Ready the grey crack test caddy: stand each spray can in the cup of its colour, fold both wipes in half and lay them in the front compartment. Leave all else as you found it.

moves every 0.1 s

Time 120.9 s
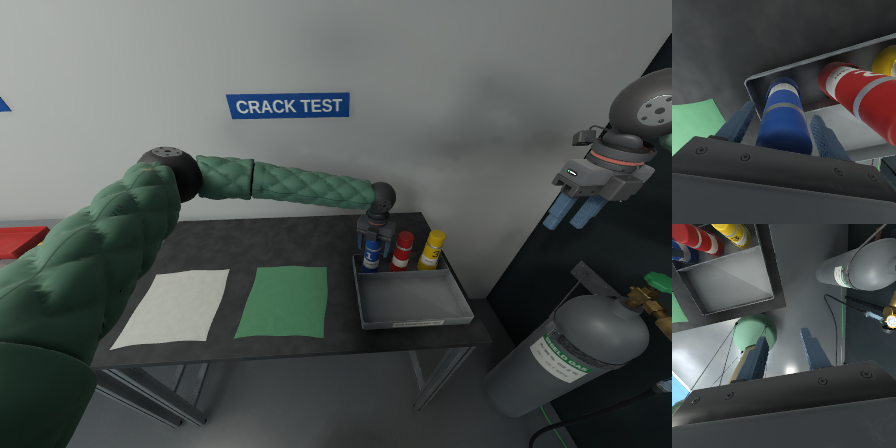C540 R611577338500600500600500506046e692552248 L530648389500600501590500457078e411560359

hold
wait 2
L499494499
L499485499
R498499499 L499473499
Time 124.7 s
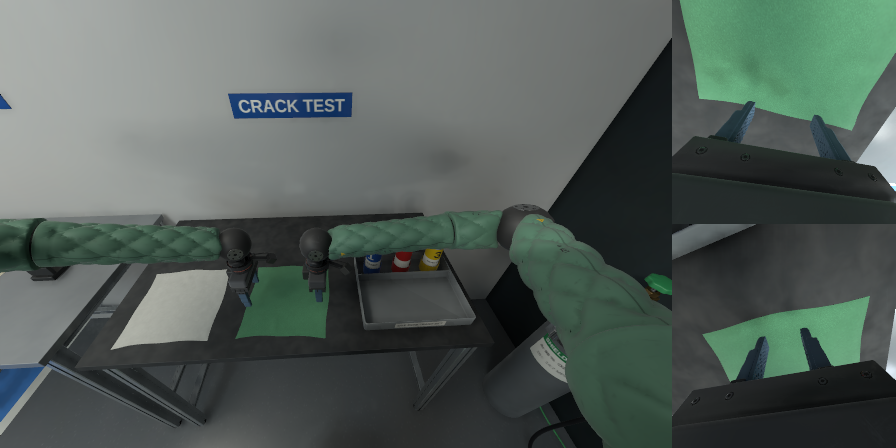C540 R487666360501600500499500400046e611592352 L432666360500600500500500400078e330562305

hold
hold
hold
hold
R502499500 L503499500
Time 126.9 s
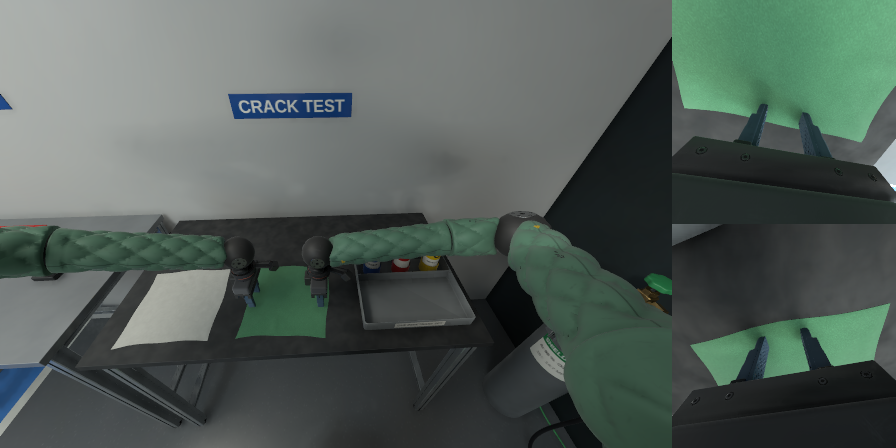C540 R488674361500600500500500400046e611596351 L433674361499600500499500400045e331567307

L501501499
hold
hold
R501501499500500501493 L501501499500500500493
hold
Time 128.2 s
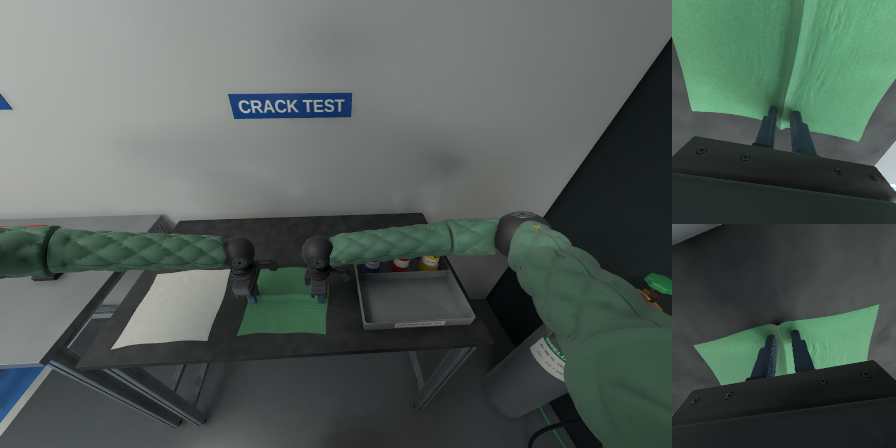C540 R487674361500600500500500400021e611596351 L433674361499600500500500400020e331567307

hold
R501501499500499500494 L501500498500500500495
hold
R501501500500500500497 L501501499500500500497
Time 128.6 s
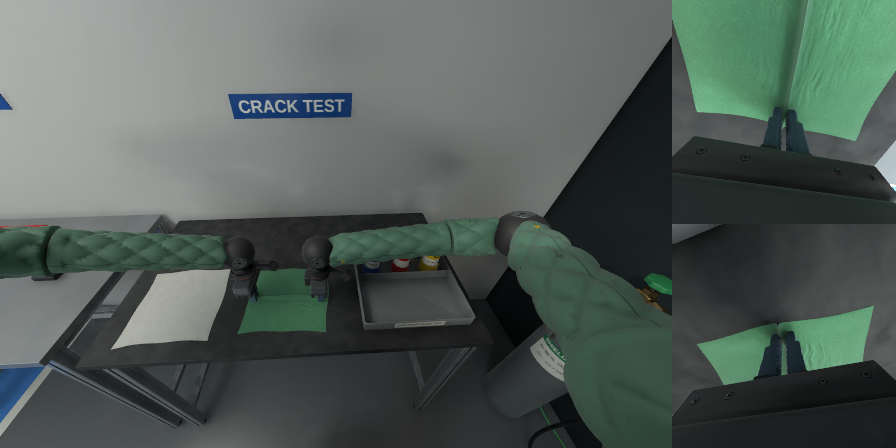C540 R487674361500600499501499400009e611596351 L433674361499600500500500400008e331567307

hold
R501501499500500501497 L501500499500500500497
hold
hold
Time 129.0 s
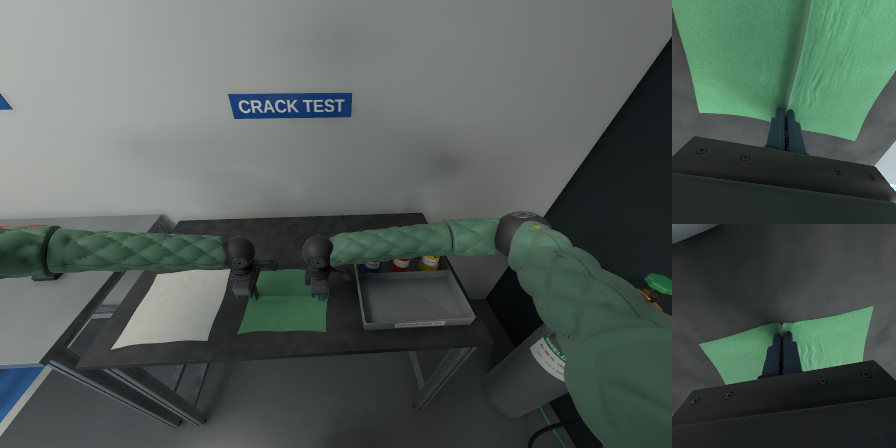C540 R487674361500600499501499400002e611596351 L433674361499600500500500400002e331567307

R501501499500500500504 L501500499500500500504
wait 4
R501494499 L501494498
R501485499 L501485498
R501474499 L501474499
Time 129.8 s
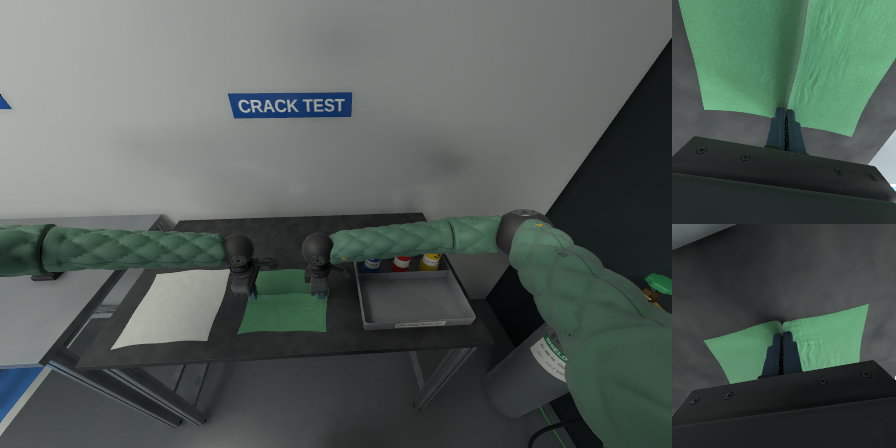C540 R487670361500600499501499400002e611594351 L433670360500600500500500400002e331566306

R501464498 L501464499
R501455499 L501454498e495480496
R501448499 L501448498e497477497
R503446499 L502446499500500500500e497478497
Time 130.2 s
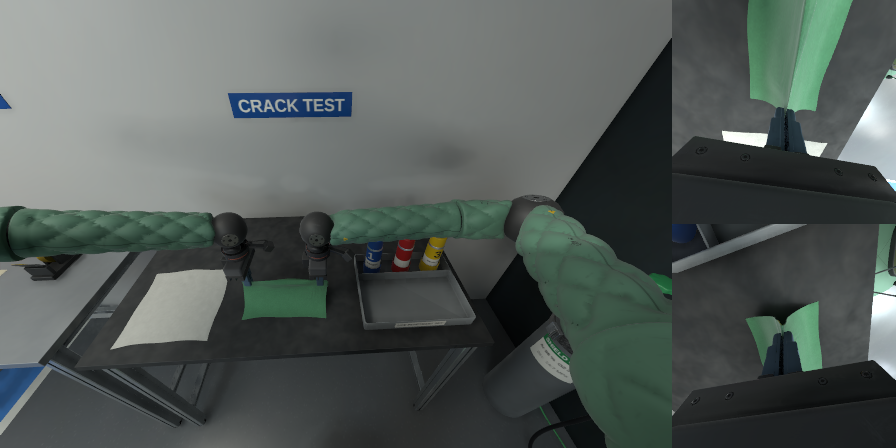C540 R488650361500600500501500400002e613586353 L433650360500600500500500400002e328558303

R506445500e500485502 L506446500e500479500
R516451501e512474500 L517450501e507482511
R529458503e525470494 L529456502500499500500e517484521
R543469506500499500500 L543470503e528488535
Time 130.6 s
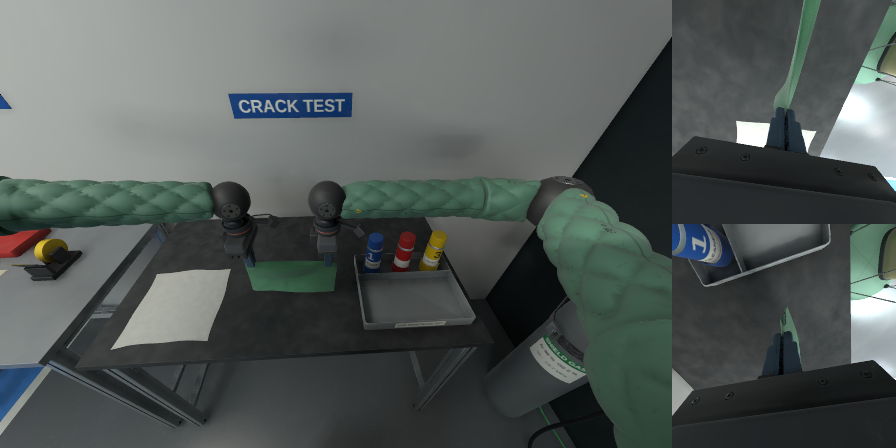C540 R494632362500600500501500400002e621573353 L440632361500600501500501400002e330548305

R552485505 L552485503500499500500e535495542
R556493507 L556493505500499500500e540500545
R555498506501499500500 L554498505500499500500e542502543
R554498506 L554498504500499500500e544502542
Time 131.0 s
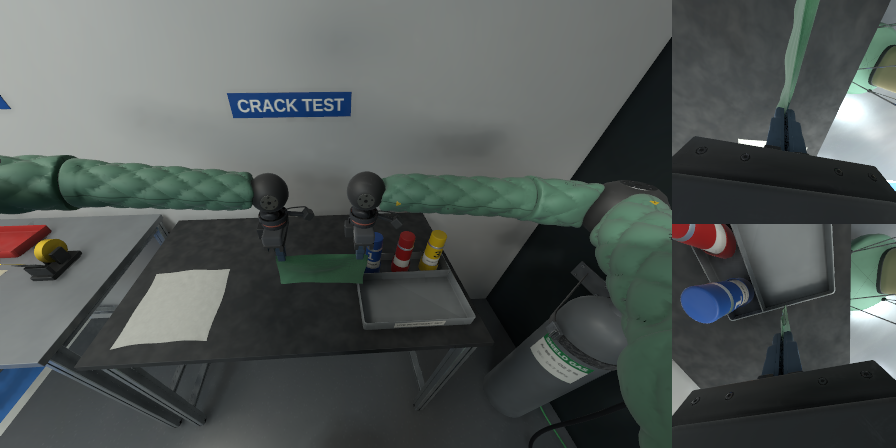C540 R519628365499600500502500400002e640570340 L464628363500600500502500400002e345546323

R554499505500499499500 L555499503e545503540
R554499506500499499500 L555499503501499500500e548504538
R555499506 L554499504e549504535
R554499506500499500500 L553499504500499499500e548505531
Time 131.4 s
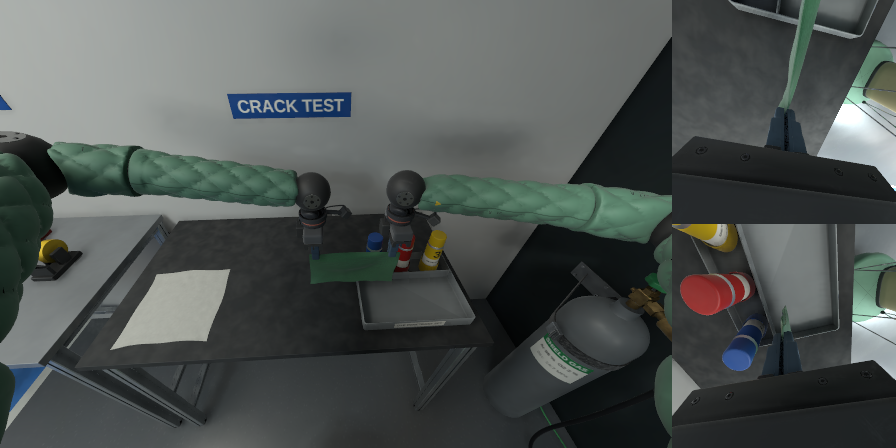C540 R543629368500600500503500400002e658567324 L488628365499600500503500400002e365546339

R554498506 L554499504500498499500e550505529
R552498506500499499500 L553499504e550505526
R553499506 L553499504
R552498506501499500500e523494465 L551498505501499499500
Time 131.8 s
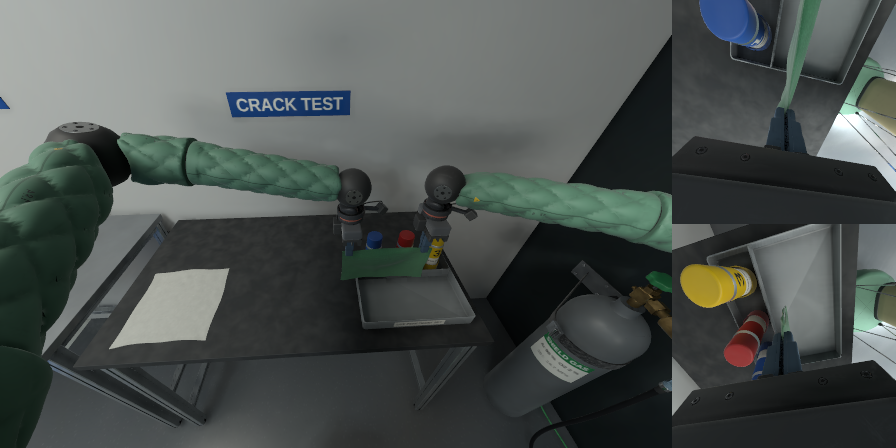C540 R566628371500600500505500400002e671564307 L511627368500600500505500400002e386546350

R550498505 L550498504
R544500504 L544500504
R536504504500500499500 L536504503500500500500
R522506505 L522507504
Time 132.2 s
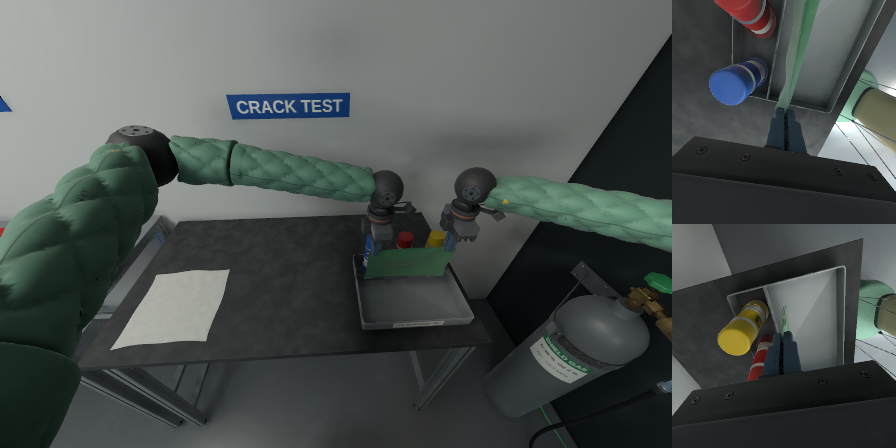C540 R583630374500600500505500400002e679563293 L529630370500600500506500400002e404549357

R510508504 L510509504
R503506501 L502506502
hold
R499498498
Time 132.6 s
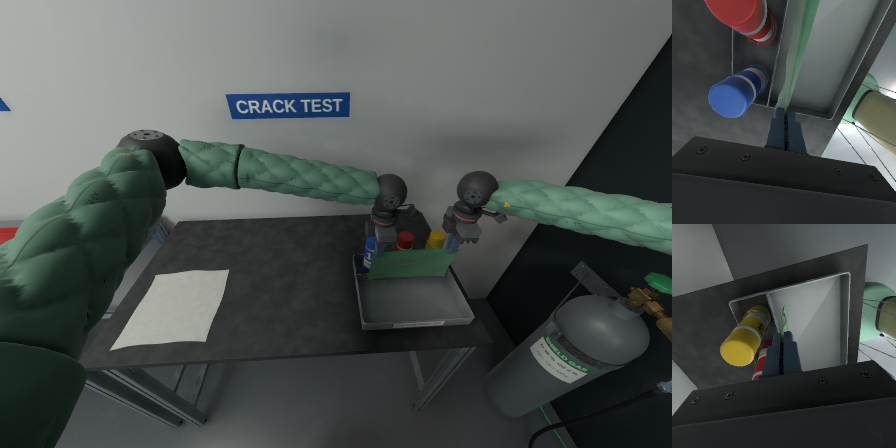C540 R585633374500600500505500400002e680564291 L531632371500600500506500400002e407551357

hold
hold
hold
L498499499
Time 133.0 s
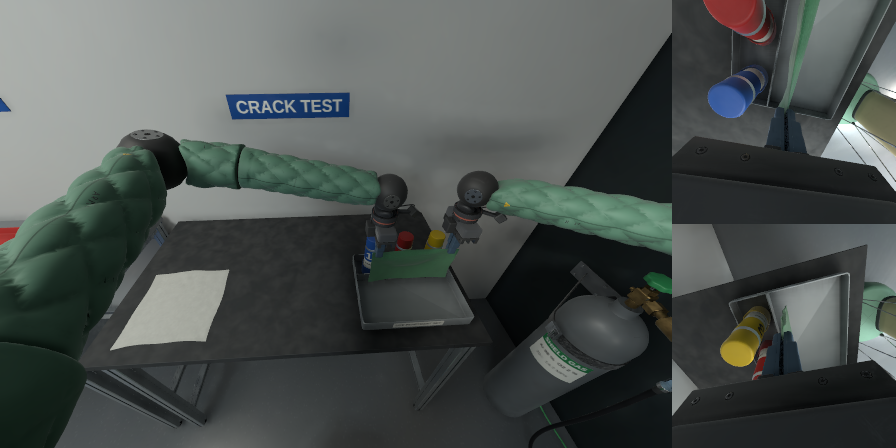C540 R585633374500600500505500400002e680564291 L531632371500600500506500400002e407551358

R497498499 L497499499
R497498499
L498498499
hold
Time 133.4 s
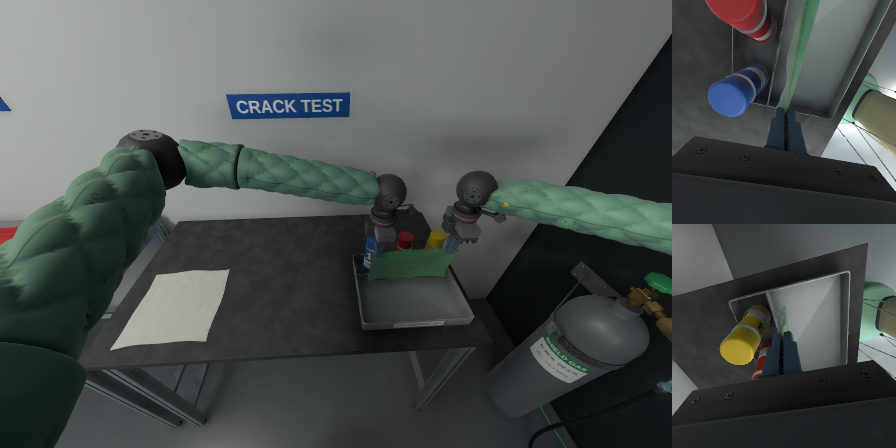C540 R585633374500600500505500400002e680564291 L530632371500600500506500400002e407551357

hold
hold
hold
hold
